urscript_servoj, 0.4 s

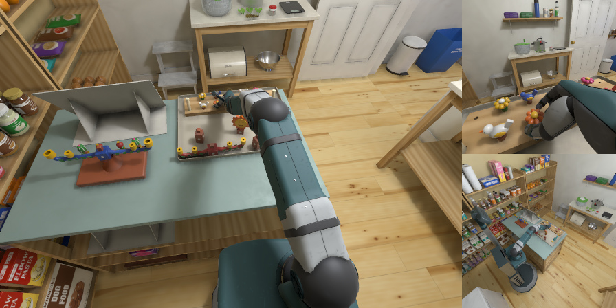R joints -14 68 64 -8 59, 832 235 56, 34 62 -71, 88 -48 0, 22, tips 15 20 125, 15 72 126, 6 43 74. Torso joints 687. Base. Head 0 54. Camera 13 173 768, 58 0 -81, 0 -100 0
servoj([-0.2499, 1.1834, 1.1255, -0.1374, 1.0301])
rq_move(197)
set_thumb([0.015, 0.020, 0.125])
set_index([0.015, 0.072, 0.126])
set_middle([0.006, 0.043, 0.074])
set_torso([0.687])
set_base([0.000, 0.000, 0.0000])
set_head([-0.0017, 0.9511])

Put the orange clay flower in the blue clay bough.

servoj([-0.2503, 1.1754, 1.1301, -0.1340, 1.0302])
rq_move(239)
set_thumb([0.015, 0.029, 0.123])
set_index([0.016, 0.064, 0.124])
set_middle([0.006, 0.043, 0.070])
